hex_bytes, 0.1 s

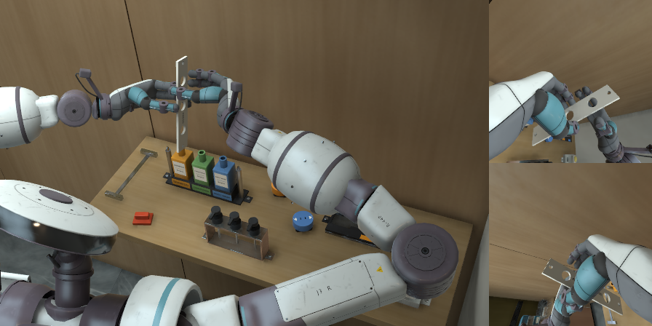R -201 902 1239, -91 -1 42, 41 28 87, 68, tips 21 14 154, 34 102 155, 9 102 155. L -226 950 1237, 91 0 -42, -41 -26 -88, 37, tips 21 -28 153, 34 -85 155, 9 -85 155. Camera 1301, -5 68 73, 100 7 0

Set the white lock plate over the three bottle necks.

80080080080080080076B7FE82B8008007CB8007FF7D4801800800800800800800CE8800800800800800800800800800
